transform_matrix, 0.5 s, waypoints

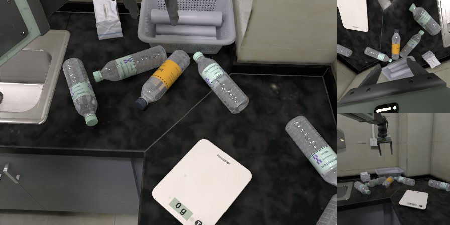R 411 584 315, 17 24 -96, -95 31 -9, 86. Camera 463 -6 820, -2 55 -84, 100 4 1
matrix: -0.273 -0.947 0.167 0.411 -0.921 0.307 0.239 0.584 -0.278 -0.088 -0.957 0.315; gripper: 0.086

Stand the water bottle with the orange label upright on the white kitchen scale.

matrix: -0.497 -0.848 0.185 0.415 -0.799 0.531 0.284 0.611 -0.339 -0.006 -0.941 0.319
